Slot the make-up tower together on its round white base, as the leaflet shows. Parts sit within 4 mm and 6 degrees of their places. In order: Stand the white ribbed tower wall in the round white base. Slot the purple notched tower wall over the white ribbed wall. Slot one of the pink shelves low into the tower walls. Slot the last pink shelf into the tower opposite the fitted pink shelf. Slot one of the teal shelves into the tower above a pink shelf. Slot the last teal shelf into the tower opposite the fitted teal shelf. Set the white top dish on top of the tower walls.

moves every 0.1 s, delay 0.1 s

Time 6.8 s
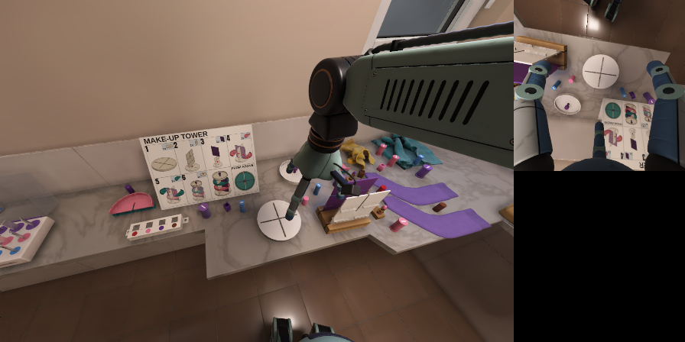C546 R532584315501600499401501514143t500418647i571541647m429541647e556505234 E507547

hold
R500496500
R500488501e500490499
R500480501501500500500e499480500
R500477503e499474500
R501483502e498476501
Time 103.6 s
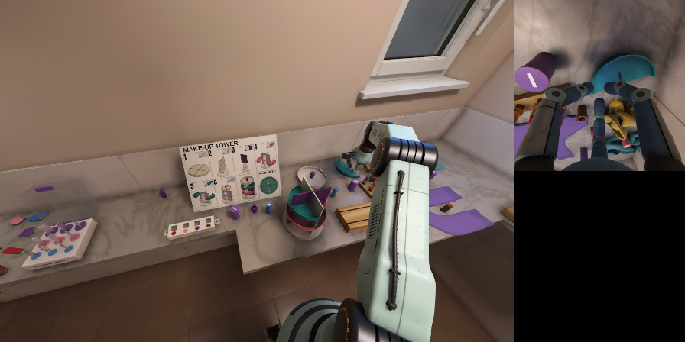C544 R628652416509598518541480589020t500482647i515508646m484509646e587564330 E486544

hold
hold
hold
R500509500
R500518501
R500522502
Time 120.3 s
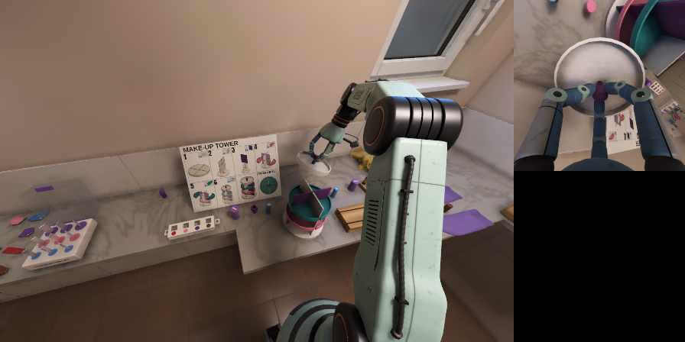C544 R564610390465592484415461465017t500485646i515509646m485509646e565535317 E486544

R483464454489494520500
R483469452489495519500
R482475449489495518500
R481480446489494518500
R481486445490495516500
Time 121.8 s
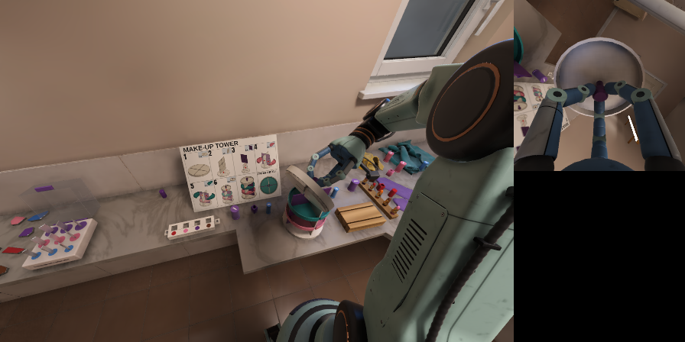C544 R541581330427546450460411477017t500485646i515509646m485509646e560514288 E486544

hold
hold
R497503502502503497500m530484477
R492506505504505493500
R488507505507509488500
R485508506510512483500
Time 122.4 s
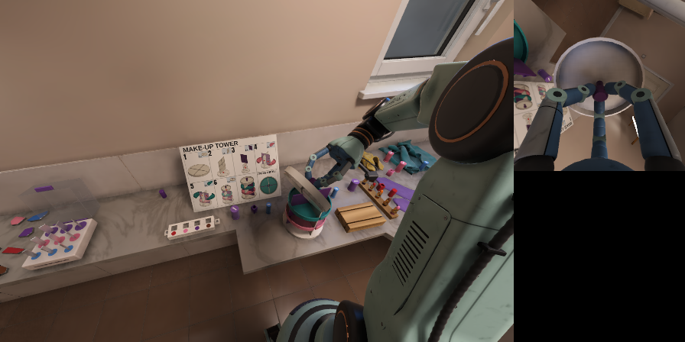C544 R539583331427551454455414476017t500485646i515509646m485509646e559513286 E486544

R483508506512516476500
R481508506512518472500
R481508505510519470500
R482509506508519469500
R483511508506518470500
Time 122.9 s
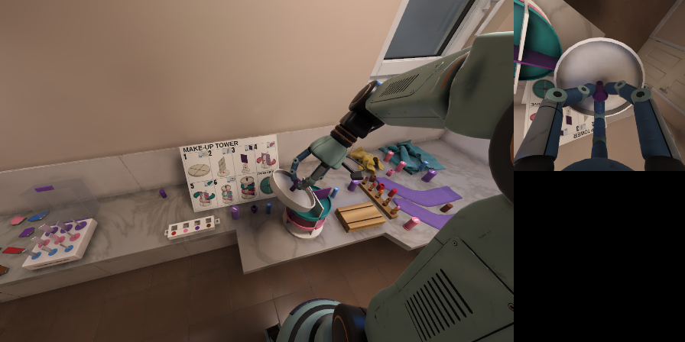C544 R531589335451586485416449481017t500485646i515509646m485509646e550506264 E486544

R484513510505517472500
R486515509503515477500
R490516508501512482500
R495514505500506491500
R499512501500502497500
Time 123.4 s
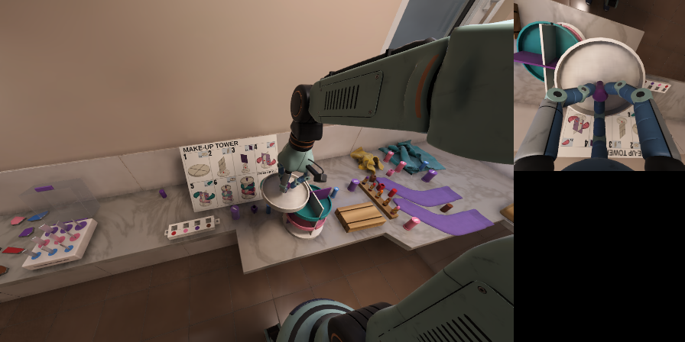C544 R525598340495600500400495505017t500485646i515509646m485509646e548506261 E486544

R501507499
hold
hold
hold
hold
R510500502i470482476m531485477
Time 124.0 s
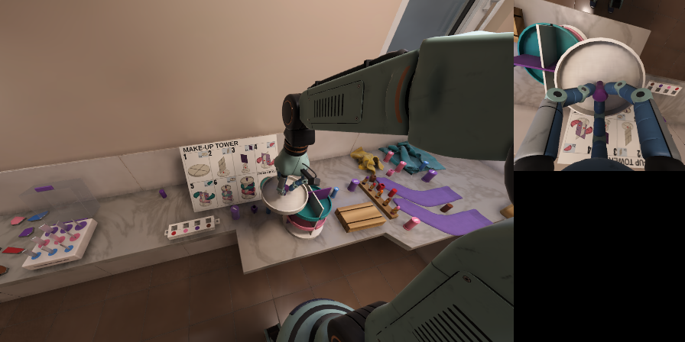C544 R525601340498600500400498507017t500485646i515509646m485509646e547506262 E486544

R520501506
R528501509500501499500
R532501510
R533501510
R533501510500500499500
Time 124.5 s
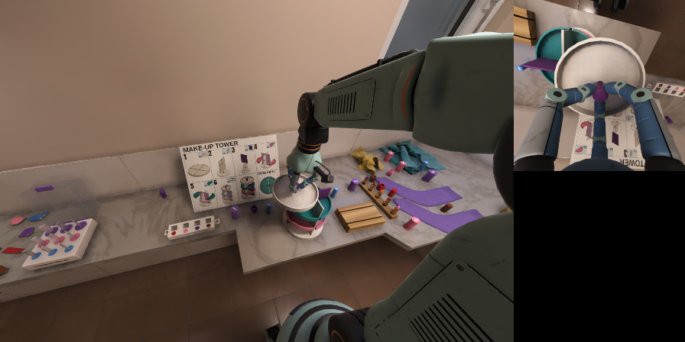C544 R535602343498600500400498507017t500485645i515509646m485509646e548506264 E486544

R530502509
R525503508
R518503506
R513503504500500499500
R507502501
